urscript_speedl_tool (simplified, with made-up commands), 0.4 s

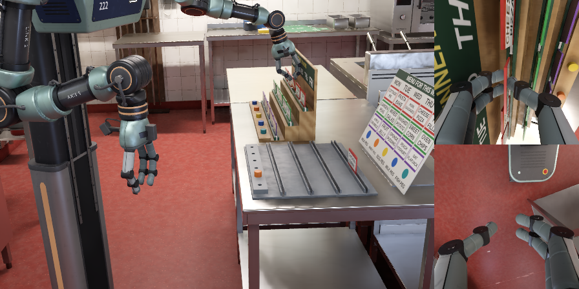R -180 425 932, 0 100 0, 32 0 95, 26, tips 0 -22 146, 12 21 147, -12 21 147. L 277 407 1846, 32 95 8, -95 32 2, 0, tips 0 8 146, 12 -9 146, -12 -8 146. Base. Camera 594, -1 35 94, 100 4 0

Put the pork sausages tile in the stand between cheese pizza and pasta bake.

right: speedl(in_tool([0.000, 0.000, 0.000, 0.00, 0.00, 0.00]), a=5)
right: rq_move(203)
right: set_thumb([0.000, 0.000, 0.000])
right: set_index([0.000, 0.000, 0.000])
right: set_middle([0.000, 0.000, 0.000])
left: speedl(in_tool([0.006, 0.000, 0.025, 0.09, 0.04, 0.00]), a=5)
left: rq_move(255)
left: set_thumb([0.000, 0.000, 0.000])
left: set_index([0.000, 0.000, 0.000])
left: set_middle([0.000, 0.000, 0.000])
set_base([0.000, 0.000, 0.000])
